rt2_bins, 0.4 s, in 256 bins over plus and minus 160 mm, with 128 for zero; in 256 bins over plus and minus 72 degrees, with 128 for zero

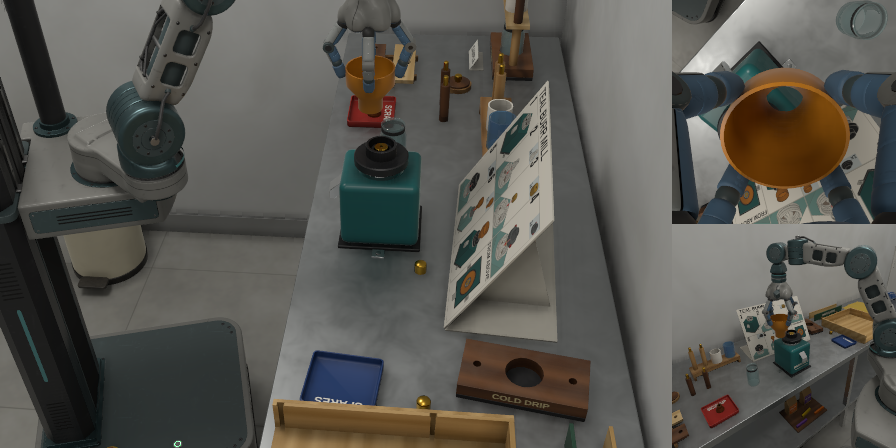R 563 -31 308, 0 0 -100, 97 -23 0, 86, tips 0 -51 157, 52 0 157, 0 54 157, -53 0 157. Base. Camera 288 -1358 1057, 11 76 -64, 98 -17 -3

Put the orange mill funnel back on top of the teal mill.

0 129 65 123 128 128 163 142 128 128 128 128 128 128 128 128 128 128 128 128 128 128 128
